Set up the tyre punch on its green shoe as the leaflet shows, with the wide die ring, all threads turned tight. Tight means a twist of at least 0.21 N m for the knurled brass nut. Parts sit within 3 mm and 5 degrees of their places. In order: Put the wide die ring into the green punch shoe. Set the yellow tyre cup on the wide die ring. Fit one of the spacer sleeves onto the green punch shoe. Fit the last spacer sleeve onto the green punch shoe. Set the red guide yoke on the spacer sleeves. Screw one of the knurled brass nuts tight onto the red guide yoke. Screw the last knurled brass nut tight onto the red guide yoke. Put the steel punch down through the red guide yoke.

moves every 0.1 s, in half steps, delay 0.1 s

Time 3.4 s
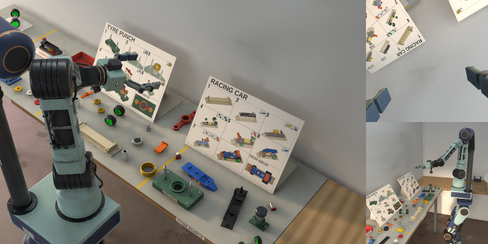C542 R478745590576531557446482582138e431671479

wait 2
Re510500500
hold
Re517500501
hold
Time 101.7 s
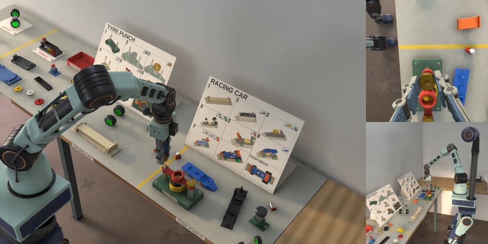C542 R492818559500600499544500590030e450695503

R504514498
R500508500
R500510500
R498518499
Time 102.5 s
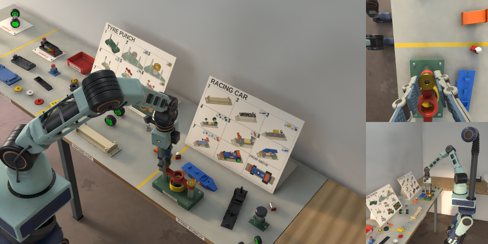C542 R493826558500600500544501590030e454699504

hold
R502500501501508498500
R502500501501546498500
R500500500501588498500e488486521
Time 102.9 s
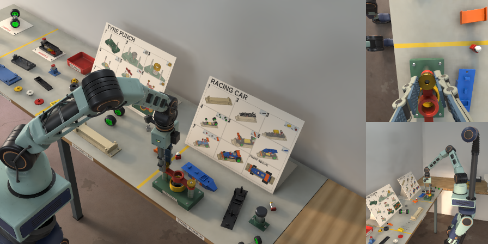C542 R493826558500600500551500586030e454699504

R500502500501606498500
R500502500502608501500
R500502500500608500500
R500502500500610500500
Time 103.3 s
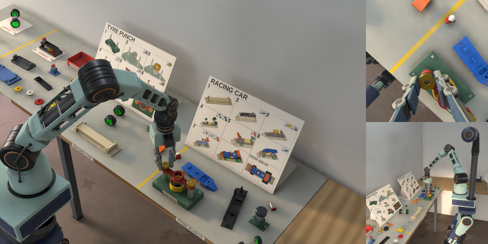C542 R493826558500600501597500525030e451696510

R499502502500610500500
R499502502500610500500
R499502502499610502500
R499502502499608502500
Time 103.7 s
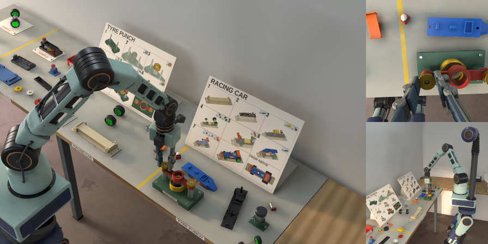C542 R493826558500600500583500444030e447692518

R499502502500608500500e487494530
R499502502500608500500
R499502502500612500500
R498502503500610500500
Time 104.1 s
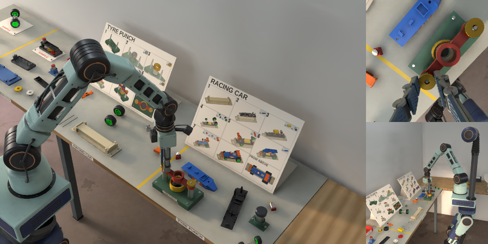C542 R493826558501600500515500401030e444691526

R498502503502610501500
R498502503502608501500
R498502503500610500500
R499502504500608500500e491502528
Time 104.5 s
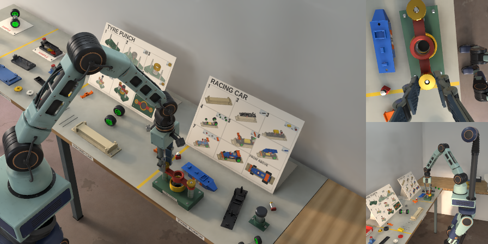C542 R493826558500600500437500423030e440690533

R499502504500610500500
R499502504502612501500
R500502503502610501500
R500502503500608500500
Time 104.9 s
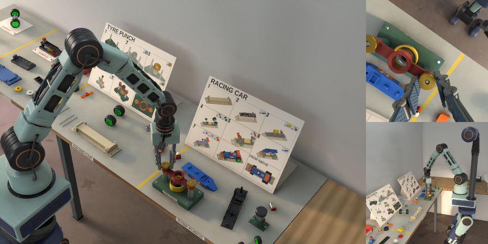C542 R493826558500600500400500496030e437690540

R500502503500608500500
R500502503500610500500
R500502503499608502500
R500502503499606502500
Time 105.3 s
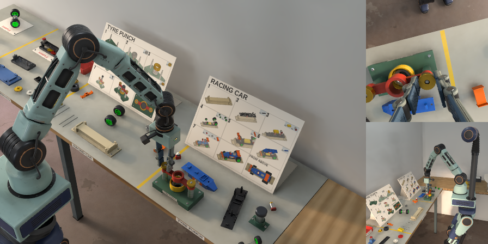C542 R493826558500600500430500571030e434691547

R502502501500588500500e486514540
R502502501500564500510e483518545
R502502501500534500500
hold
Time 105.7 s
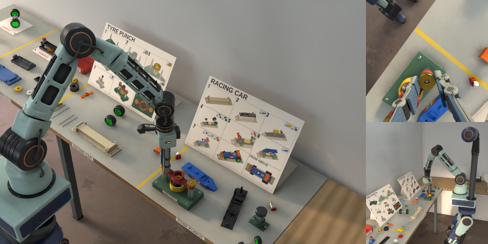C542 R493826558500600500481500598035e430694556

hold
R498502499500492500500
R499502502500452500500
R500500500500412500500
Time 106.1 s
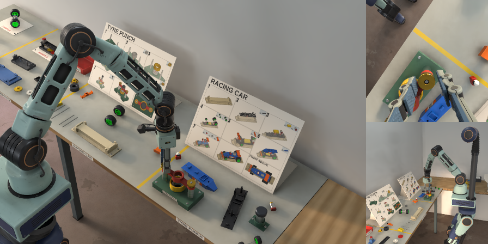C542 R493826558500600500476500597041e430695557

R501498498500394500500
R500498500500390500500
R499500502500392500500
R500500500500392500500
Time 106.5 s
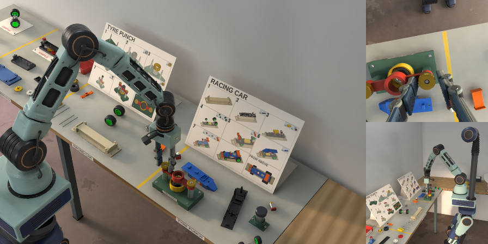C542 R493826558500600500414500550041e433693551

R500498500500390500500
R500498500500390500500
R500500500502390501500
R500500500502390501500
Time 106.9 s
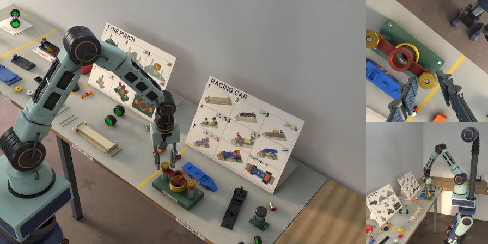C542 R493826558500600499405500470041e435691544

R500498500500390500500
R500500500500392500500
R500500500500390500500e518498461
R500500500500390500500
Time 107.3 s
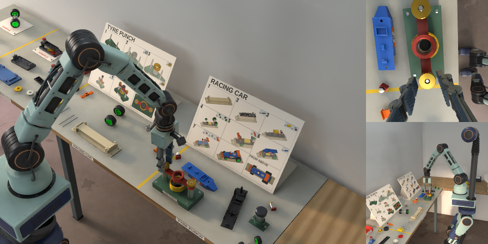C542 R493826558500600499459499409041e439690537

R500500500502390501500
R500500500502392501500
R501500498500392500500
R500500500500390500500
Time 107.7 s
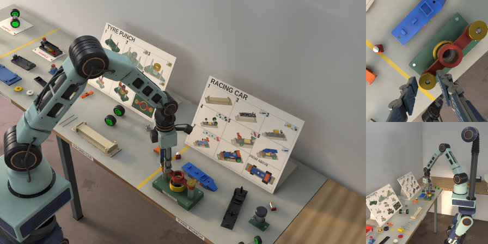C542 R493826558500600500540500408041e442690529

R499500502500390500500
R500498500500390500500
R498500499500390500500
R500500500500392500500
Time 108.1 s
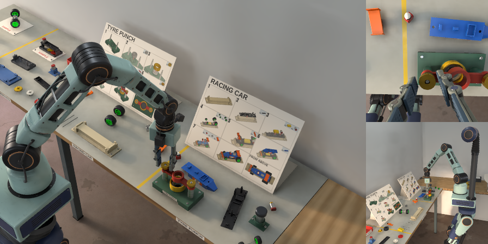C542 R493826558500600500595500468041e445691522

R500500500500390500500e518514458
R502500501500392500500
R500500500502392501500
R500498500502390501500
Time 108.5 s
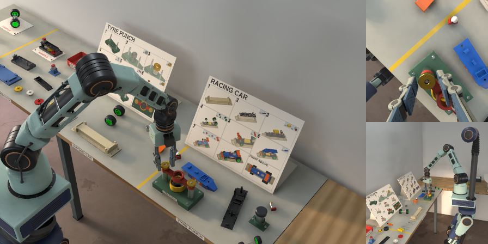C542 R493826558500600500587500549041e449694514

R498500499500390500500
R500500500501392498500
R500500500500392500500
R500500500500392500500
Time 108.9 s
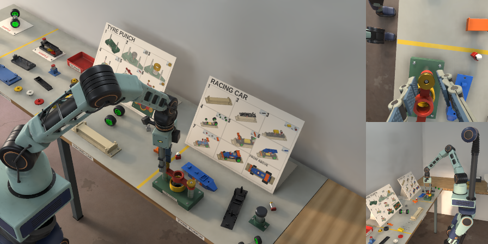C542 R493825558500600500522500597041e453698506

R500500500500390500500
R500500500500390500500e518528461
R500500500500390500500
R500500500500398500479
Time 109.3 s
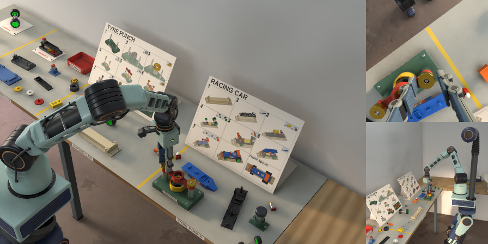C542 R493825558500600500442500582041e456703499

R500500500500432500500
R500500500500472500500
R500500500502492501500
hold
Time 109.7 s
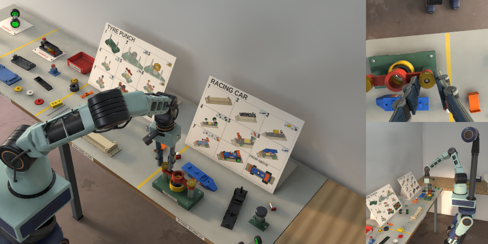C542 R493825558500600500414500551031e459707494

R499500502500500500500
hold
hold
hold
R499500502500546500500
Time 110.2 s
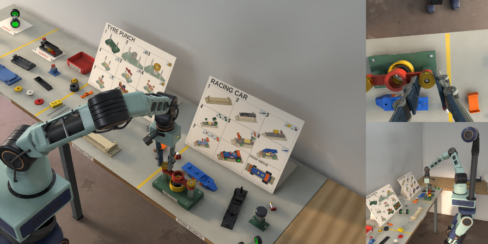C542 R493825558500600500414500550030e459707494

R499500502500592500500
R499502502500608500500e486474527
R499502502500612500500
R499502502500610500500
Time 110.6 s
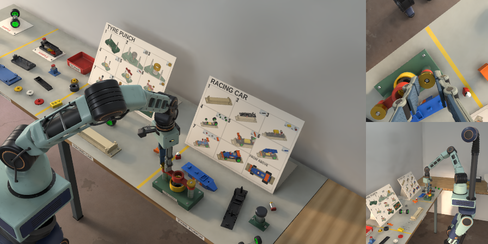C542 R493825558500600500462500593030e456703499

R499502502500610500500
R499502502500610500500
R499502502500610500500
R499502502500610500500
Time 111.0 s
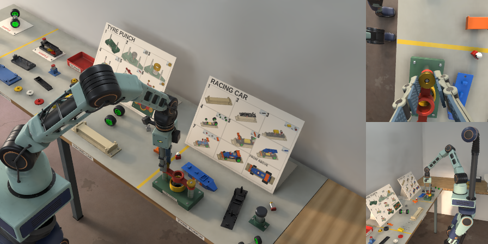C542 R493825558500600500543500590030e452697507

R499502502500610500500
R500502503502610501500e487488530
R500502503500610500500
R500502503500610500500
